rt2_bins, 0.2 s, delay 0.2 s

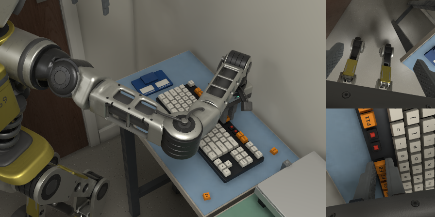R 331 -526 43, -2 1 -100, -88 47 2, 16. L 404 -3 206, 0 0 -100, 0 -100 0, 110. Base. Camera -493 -780 1025, 58 33 -75, 50 -87 0

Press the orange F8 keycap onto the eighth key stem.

0 128 128 121 128 128 128 240 128 128 128 128 128 128 0 128 128 128
